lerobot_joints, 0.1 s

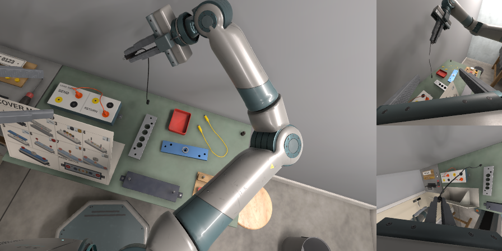R joints 88 55 -60 102 118 -78 84, 601 -196 490, 12 71 -70, -51 -56 -66, 12. L joints 47 23 -16 142 -105 90 22, 480 22 451, 33 -85 -42, -90 -41 13, 128. Torso joints 794. Base. Camera 183 -261 983, 38 -17 -91, -2 -98 18
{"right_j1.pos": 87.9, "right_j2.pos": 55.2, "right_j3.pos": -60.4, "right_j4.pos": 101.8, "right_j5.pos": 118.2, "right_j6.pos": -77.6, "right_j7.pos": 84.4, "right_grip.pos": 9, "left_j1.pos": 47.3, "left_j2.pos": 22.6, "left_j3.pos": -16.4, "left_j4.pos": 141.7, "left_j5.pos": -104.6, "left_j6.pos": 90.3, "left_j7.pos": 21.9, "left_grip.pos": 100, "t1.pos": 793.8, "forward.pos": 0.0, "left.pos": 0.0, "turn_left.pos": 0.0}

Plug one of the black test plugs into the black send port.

{"right_j1.pos": 87.1, "right_j2.pos": 50.1, "right_j3.pos": -60.8, "right_j4.pos": 94.7, "right_j5.pos": 115.3, "right_j6.pos": -79.2, "right_j7.pos": 67.7, "right_grip.pos": 0, "left_j1.pos": 47.1, "left_j2.pos": 22.6, "left_j3.pos": -16.4, "left_j4.pos": 141.8, "left_j5.pos": -104.7, "left_j6.pos": 90.2, "left_j7.pos": 21.7, "left_grip.pos": 100, "t1.pos": 795.4, "forward.pos": -0.1, "left.pos": 0.0, "turn_left.pos": 0.0}
